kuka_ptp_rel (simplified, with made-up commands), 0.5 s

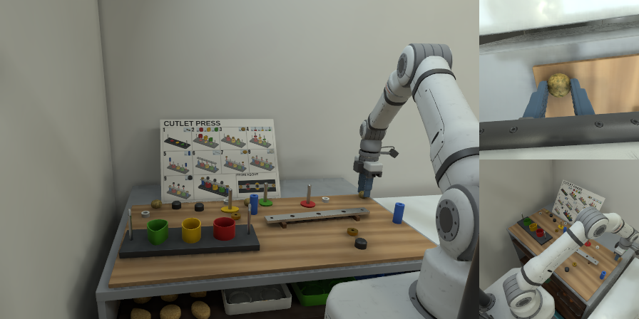R joints 20 49 81 0 49 75, 657 -217 37, 0 0 -100, -100 9 0, 31. Torso joints 511. Base. Camera -292 488 469, 93 -24 -29, -24 -97 3

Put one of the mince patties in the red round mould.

PTP_REL {A1 -2.75, A2 -5.68, A3 5.76, A4 0.24, A5 -0.21, A6 1.11}
GRIP(29.3)
